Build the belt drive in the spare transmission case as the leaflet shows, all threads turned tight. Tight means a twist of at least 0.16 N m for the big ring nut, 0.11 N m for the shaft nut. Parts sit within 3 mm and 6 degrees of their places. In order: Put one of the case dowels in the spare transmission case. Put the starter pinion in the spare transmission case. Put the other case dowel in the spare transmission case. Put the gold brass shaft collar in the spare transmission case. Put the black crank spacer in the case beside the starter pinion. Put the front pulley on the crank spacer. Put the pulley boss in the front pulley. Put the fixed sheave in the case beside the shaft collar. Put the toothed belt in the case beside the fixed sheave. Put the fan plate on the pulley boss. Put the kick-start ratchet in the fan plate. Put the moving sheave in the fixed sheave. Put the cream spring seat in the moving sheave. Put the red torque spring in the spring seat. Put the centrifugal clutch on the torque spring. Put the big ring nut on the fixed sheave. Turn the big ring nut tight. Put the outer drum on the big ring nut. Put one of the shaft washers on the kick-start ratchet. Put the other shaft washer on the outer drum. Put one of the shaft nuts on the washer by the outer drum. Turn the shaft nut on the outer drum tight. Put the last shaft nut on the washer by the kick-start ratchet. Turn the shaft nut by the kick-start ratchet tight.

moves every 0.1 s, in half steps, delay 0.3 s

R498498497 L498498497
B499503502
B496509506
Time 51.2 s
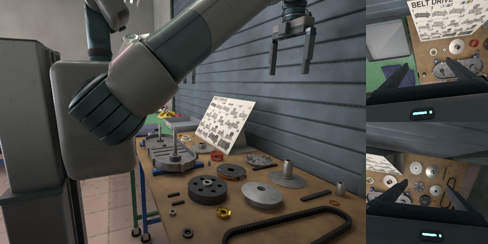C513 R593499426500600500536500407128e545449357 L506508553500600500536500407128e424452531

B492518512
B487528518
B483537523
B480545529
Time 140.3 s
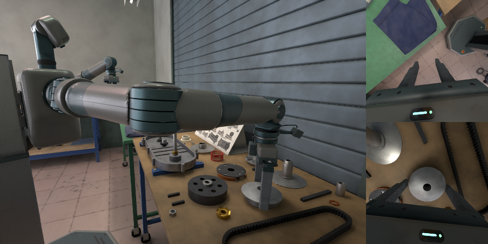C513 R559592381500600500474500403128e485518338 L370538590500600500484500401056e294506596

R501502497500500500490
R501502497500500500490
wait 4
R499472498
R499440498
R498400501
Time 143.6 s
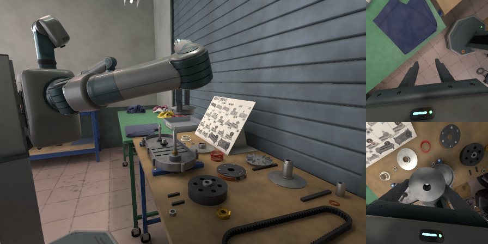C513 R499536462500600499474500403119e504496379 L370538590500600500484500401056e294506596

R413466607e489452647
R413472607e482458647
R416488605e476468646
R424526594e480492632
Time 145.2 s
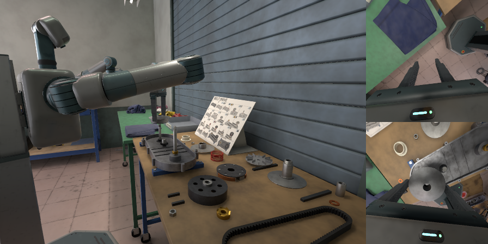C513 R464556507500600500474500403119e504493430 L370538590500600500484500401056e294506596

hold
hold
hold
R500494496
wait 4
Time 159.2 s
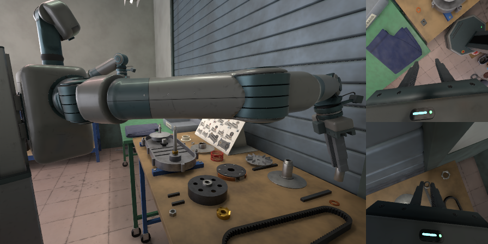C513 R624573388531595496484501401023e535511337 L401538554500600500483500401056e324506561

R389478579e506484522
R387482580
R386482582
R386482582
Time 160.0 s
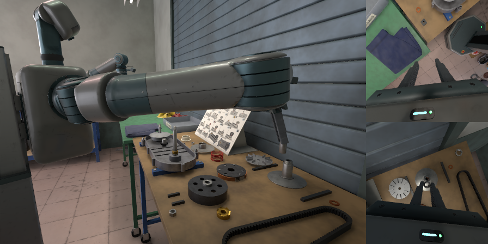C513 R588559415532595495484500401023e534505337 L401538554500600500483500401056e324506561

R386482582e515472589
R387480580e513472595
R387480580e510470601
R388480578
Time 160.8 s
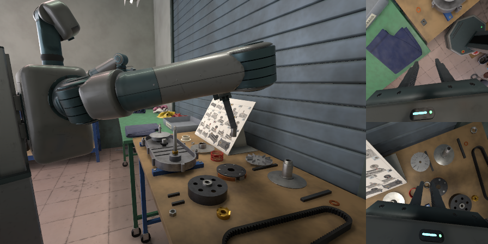C513 R549551444531595495484500401023e537497358 L401538554500600500483500401056e324506561

R389478579e474442626
R388478578e469454629
R388478578e460450630
R388480578e449442627
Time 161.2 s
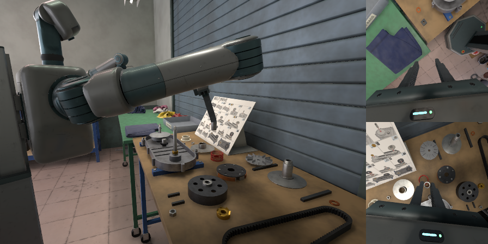C513 R531548458531595495484500401023e536489376 L401538554500600500483500401056e324506561

R388480578e443448629
R388478578e439460626
R388478578e436472626
R391480578e431480624
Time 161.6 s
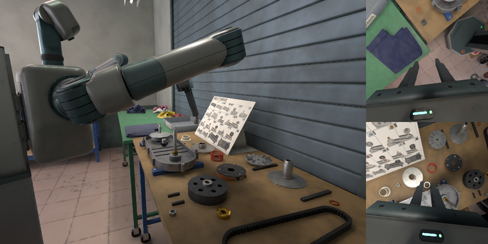C513 R514544470531595495484500401023e530480395 L401538554500600500483500401056e325506561

R389480579e425484623
R388480578e419488620
R388478578e411488615
R390484577e408494610
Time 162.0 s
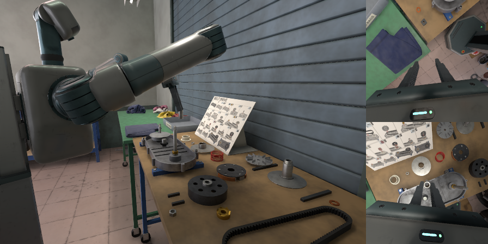C513 R492540486531595495484500401023e520472414 L401538554500600500483500401056e325506561

R398506571e413508603
R413534560e425524593
R444558539
R471566518
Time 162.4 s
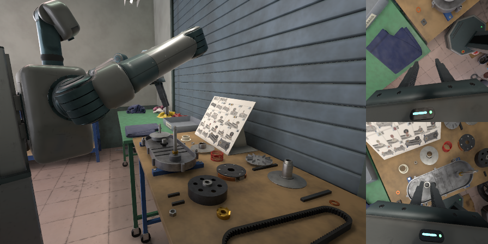C513 R473537500531595495484500401023e507469432 L401538554500600500483500401056e325506561

R490558504
R498542497
R500526496
R500514496
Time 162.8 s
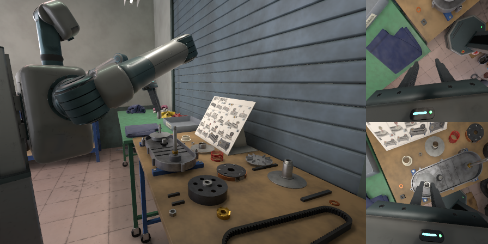C513 R464545507531595495484500401023e498473443 L401538554500600500484500401056e325506561

hold
R501502497
hold
hold
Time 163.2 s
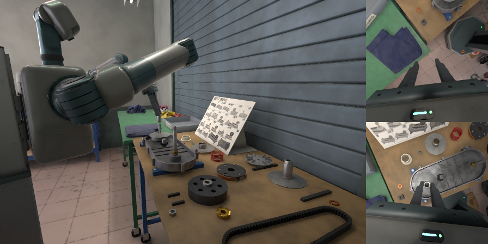C513 R464550507531595495484500401023e499476445 L401538554500600500483500401056e325506561

hold
hold
R500498496
hold
hold
R500500496
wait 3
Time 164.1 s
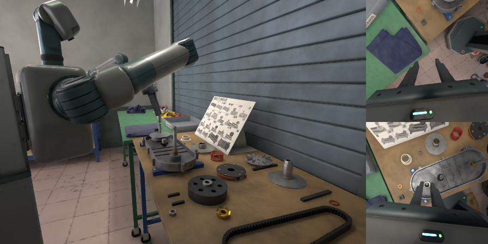C513 R464550507531595495484500401023e499476444 L401538554500600500483500401056e325506561

R500502496
R501506495
R501510495
R500514496
R500514496
R498516497
R500512496
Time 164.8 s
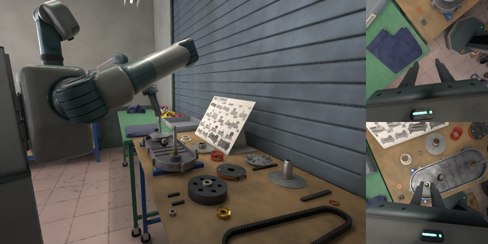C513 R464552507531595495484500401023e499476444 L401538554500600500483500401056e325506561

R500508496
hold
hold
hold
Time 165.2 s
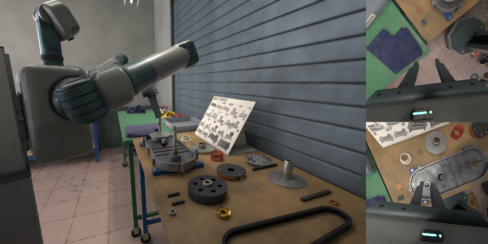C513 R464554507531595495484500401023e500478445 L401538554500600500483500401056e325506561

R500514496
R500528496
R501548497
R499560498
R499574498
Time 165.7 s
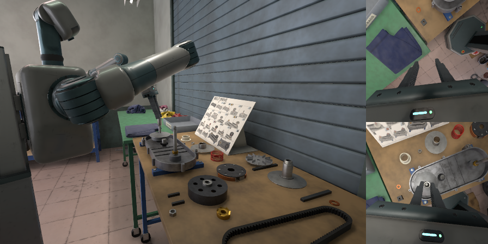C513 R464554507531595495484500401023e500478445 L401538554500600500483500401056e325506561

R498580497
R500570496
R500552496
R500530496
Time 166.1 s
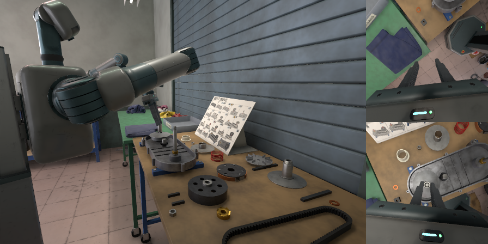C513 R464564507531595495484500401023e500484447 L401538554500600500484500401056e325506561

hold
hold
hold
R500502496498500501510
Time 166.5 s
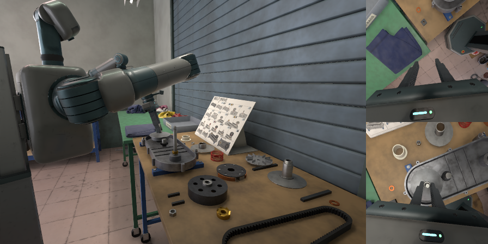C513 R464574507531595495484500401023e501490449 L401538554500600500483500401056e325506561

R500502496498500501508
hold
hold
hold
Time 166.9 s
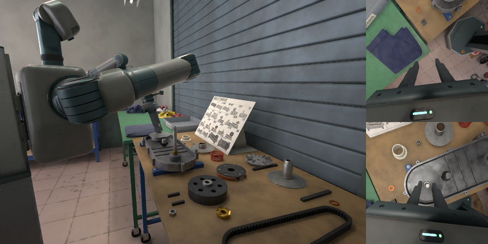C513 R464574507531595495484500401033e501490449 L401538554500600500483500401056e325506561

hold
R501472497
R501440497
R501402497
R506386491e488438484
R531398474501498502500
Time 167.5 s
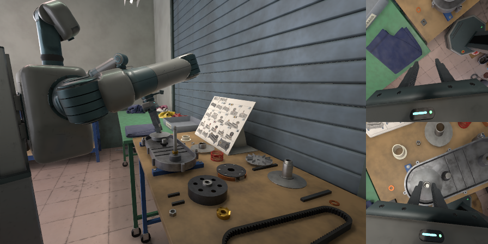C513 R464574507531595495484499401031e501490449 L401538554500600500483500401056e325506561

R562424453500498504503
R591460430501498506500
R606486421500498507500
R612502415500498507500
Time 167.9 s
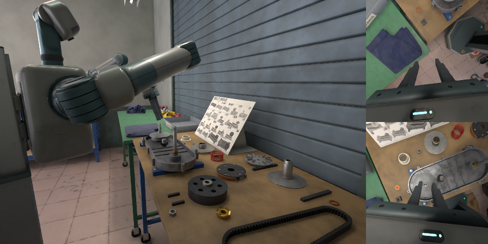C513 R467554505530595495485500401031e501479444 L400538554500600500483500401056e325506561

R610506416500498507500
R610508416500498507500e570524396
R610508416500498507503e562524394
R612508415500498507500e555526394
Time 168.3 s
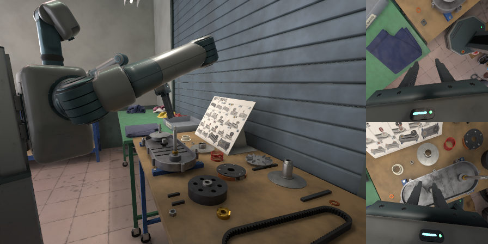C513 R485551492526597496486500401034e516478427 L401538554500600500483500401056e325506561

R612508415500498507500e549530393
R612508415500498507500
R612508415501498506503
R612506415501498506500
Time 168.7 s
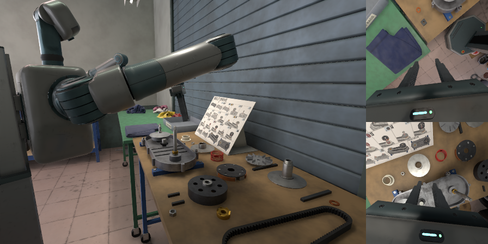C513 R504553478521598497488500401037e528481405 L401538554500600500483500401056e325506561

R612506415501498506500
R612508415500498507500e513526414
R610508416500498507500
R612508415500498507500
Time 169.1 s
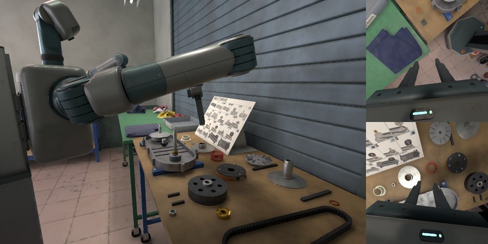C513 R521554466518598498489500401040e535487384 L401538554500600500483500401056e324506561

R612508415500498507504
R612508415501498506500
R612506415501498506500
R612506415501498506500e499516463
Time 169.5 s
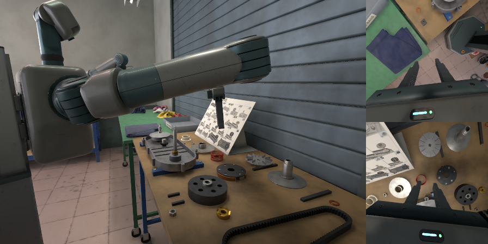C513 R543555450512599498490500400041e537492366 L401538554500600500483500401056e324506561

R612508415501498506500e499510475
R611508418500498504500
R611508418500498504504
R610506416500498504500
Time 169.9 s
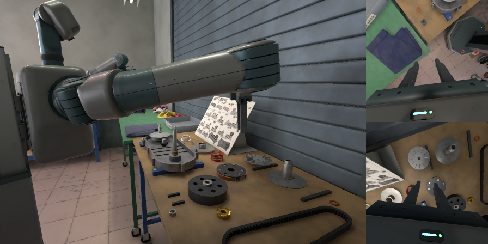C513 R562556436507600499492500400044e537497353 L401538554500600500483500401056e324506561

R610510416501498506500
R602526421501498506500
R589546431500498504500
R561564454
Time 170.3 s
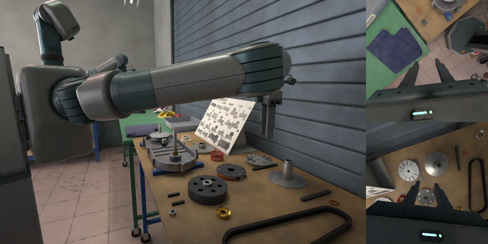C513 R581557422503600500493500400048e536499347 L401538554500600500483500401056e324506561

R532570476
R511560491
R501542497
R499526498
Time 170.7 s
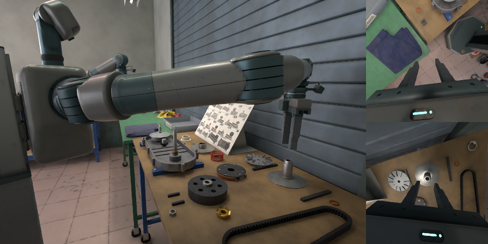C513 R595565412499600500494500400048e537503347 L401538554500600500483500401056e324506561

R499516498500500500500
hold
R499506498
hold
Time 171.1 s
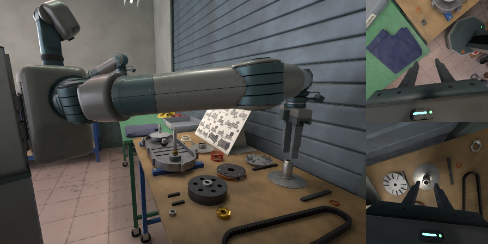C513 R596571411500600500494500400048e537506347 L401538554500600500483500401056e324506561

hold
hold
R501524497
R499548498e507514524
R499562498e507518524
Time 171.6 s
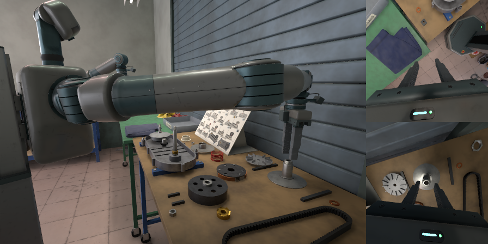C513 R596572411500600500494500400048e537507347 L401538554500600500483500401056e324506561

R500562500
R499550498
R499534498
R499522498
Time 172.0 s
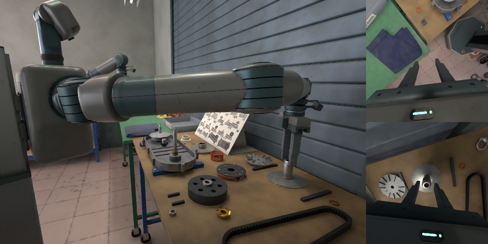C513 R596579412500600500494500400048e537509347 L401538554500600500483500401056e324506561

R501514497
hold
hold
hold
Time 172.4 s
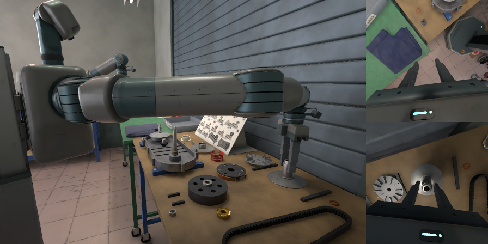C513 R596585412500600500494500400048e537511348 L401538554500600500483500401056e324506561

R499502498500500500460
R499502498500500500460
R499502498500500500460
R498502497500500500490
R498502497500500500490
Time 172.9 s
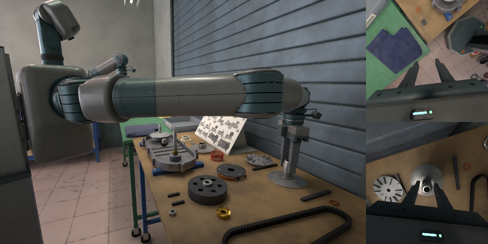C513 R596586412500600500494500400034e537511348 L401538554500600500483500401056e324506561

R498502497500500500490
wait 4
R499474498
R495448499
R475418506500496500500
R445402513500494500500
R415410519502490499500
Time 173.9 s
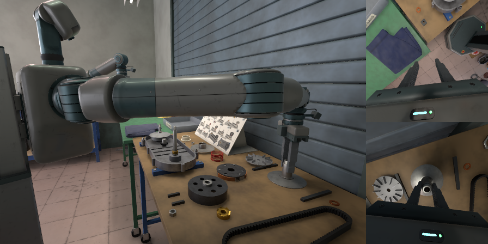C513 R596586412500600500494500400033e537511348 L401538554500600500483500401056e324506561

R396424526502488499500
R386438528501486502500e495474491
R382444530501486502500e495472496
R379444529501488502500e497472502
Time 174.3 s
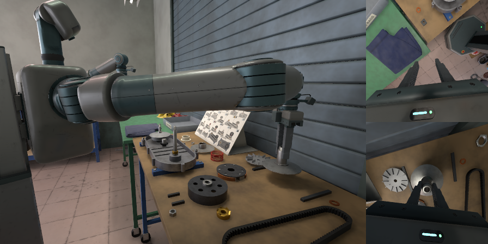C513 R591573413500600499496499400033e536506344 L401538554500600500483500401056e324506561

R379444529501488502500e499474510
R378442530501486502500e502472522
R378442530501486502500e503472528
R379444532500486500500e505470535
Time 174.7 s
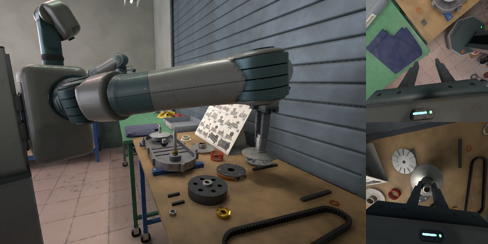C513 R572563419501600500504500400033e534502339 L401538554500600500484500401056e324506561

R379444529500486500500e505466544
R379444529501486502500e505462546
R379442529501486502500e505458553
R381442531501486502500e504454561
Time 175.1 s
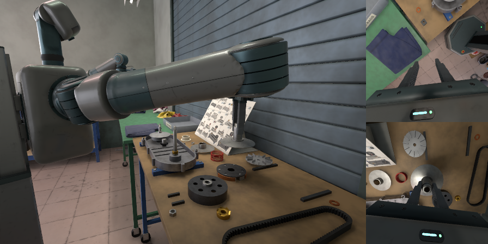C513 R549552425501600500513500401033e534498340 L401538554500600500483500401056e324506561

R381444531500486500500e502450569
R379444532500486500500e501446574
R378444530501486502500e496442582
R378442530501486502500e494440586
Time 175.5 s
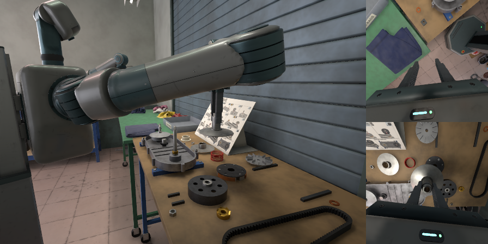C513 R528543430501600500521500402033e534492345 L401538554500600500483500401056e324506561

R379446529501488502500e490440588
R386468528499488503500e490448591
R398492525501488502500e489460586
R429524518e497486568
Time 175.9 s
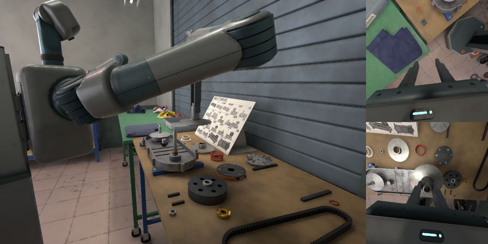C513 R510535436501600500528500404033e533482354 L401538554500600500484500401056e324506561

R462542507e503506547
R486544499e508518533
R496534498e507516526
R498520497e505510523
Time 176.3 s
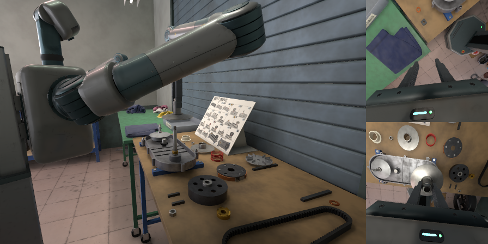C513 R491531441501600500535500406033e532475365 L401538554500600500483500401056e324506561

R499512498500500500500e502506522
Re501502521
hold
hold
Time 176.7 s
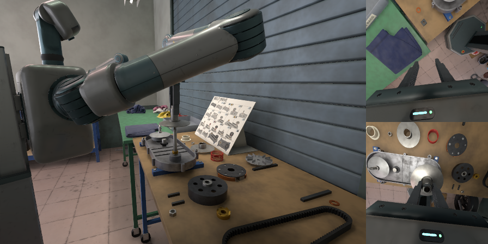C513 R489538441500600500535500406033e533478366 L401538554500600500483500401056e324506561

hold
R500500496
R498504497
R498508497
R501510497
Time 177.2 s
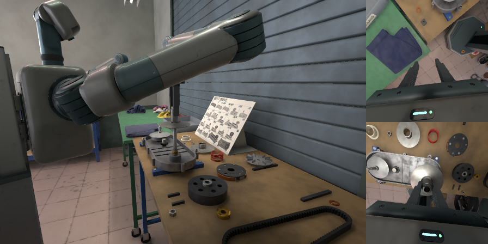C513 R489539441500600500535500407033e533479367 L401538554500600500484500401056e324506561

R501512497
R501512497
hold
hold
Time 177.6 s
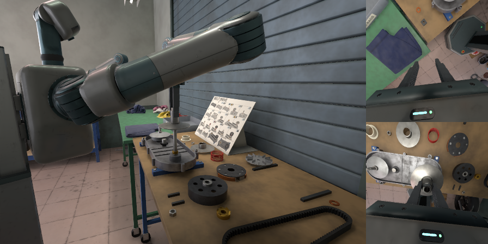C513 R489540441500600500535500406033e533479367 L401538554500600500483500401056e324506561

hold
hold
R500510496
R500522496
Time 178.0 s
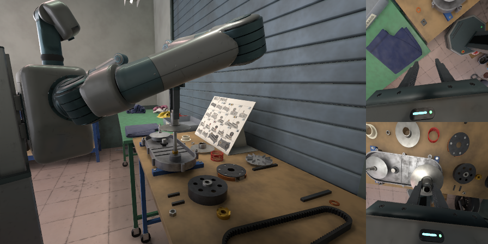C513 R489542442500600500535500407033e534480367 L401538554500600500483500401056e324506561

R500542496
R500554496e508528525
R498570497e511534526
R500578496e511540529
R498582497e511542529
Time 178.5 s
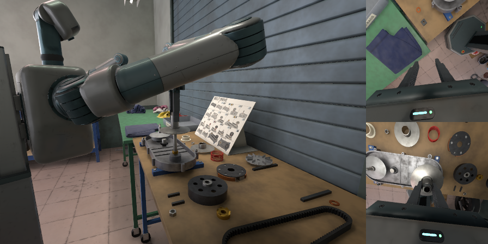C513 R489545441500600500536500407033e534483367 L401538554500600500483500401056e324506561

R500576496e509542527
R500560496e507532526
R500540496
R498520497
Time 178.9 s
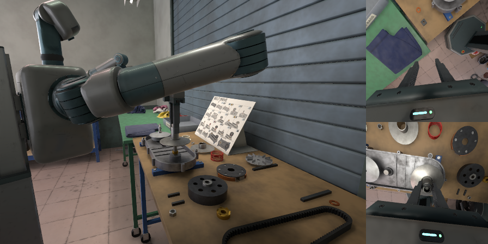C513 R489557441500600500536500407033e536489369 L401538554500600500483500401056e324506561

hold
R500500496
hold
hold
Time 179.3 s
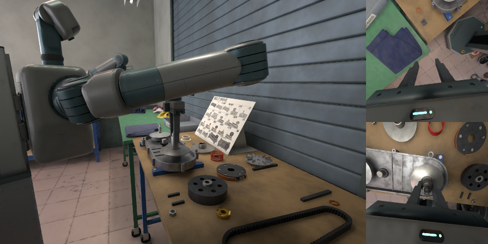C513 R489567441500600500536500407033e538494370 L401538554500600500483500401056e324506561

hold
R500498496
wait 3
R500502496500500500510
R500502496500500500508
hold
hold
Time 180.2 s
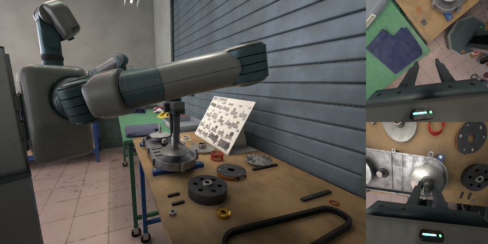C513 R489568441500600500535500407033e538494370 L401538554500600500483500401056e324506561

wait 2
R499474498
R499444498
R500408500
R501390495500502500500e483440506
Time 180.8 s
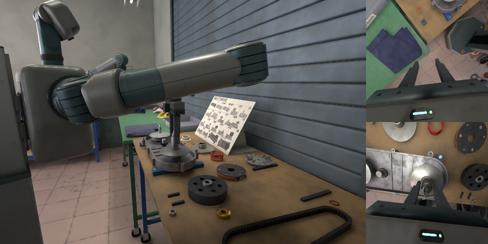C513 R489568441500600500535500407041e538494370 L401538554500600500483500401056e324506561

R509390485500512500500e482440490
R521404473500524500497e483450475
R536438455500544500500e488474453
R549466442498560501500e493494439
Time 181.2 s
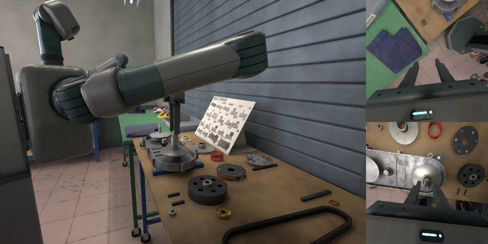C513 R489555441500600500535500406041e536487368 L401538554500600500483500401056e324506561

R557488432498572501500e494508429
R560496430500576500500
R559500429500576500500
R561500427500576500497
